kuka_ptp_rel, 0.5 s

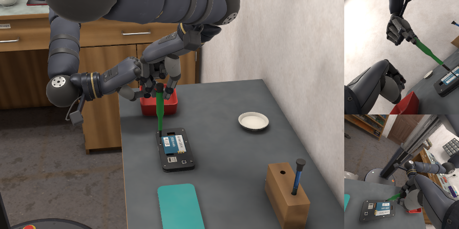R joints 72 24 -100 78 113 -84 -117, 430 -93 1022, -1 3 -100, -97 25 1, 1, tips 14 37 124, 16 61 125, 7 45 63, -10 43 56, -22 42 51. L joints 13 10 -85 77 -82 -93 103, 418 21 961, 83 26 -49, -51 2 -86, 0, tips 21 -44 81, 17 -48 124, 6 -44 74, -10 -40 66, -23 -38 60. Torso joints 921. Base. Camera 509 -868 1489, -6 83 -56, 100 7 -1

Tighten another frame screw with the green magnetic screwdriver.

R: PTP_REL {A1 -1.67, A2 10.62, A3 1.12, A4 10.22, A5 0.93, A6 19.60, A7 24.47}
R: GRIP(0.0)
R: SET_thumb({thumb_x 1.6, thumb_y 0.9, thumb_z -0.2})
R: SET_index({index_x 0.3, index_y 1.4, index_z 0.7})
L: PTP_REL {A1 0.01, A2 0.02, A3 0.01, A4 -0.02, A5 0.02, A6 0.02, A7 0.05}
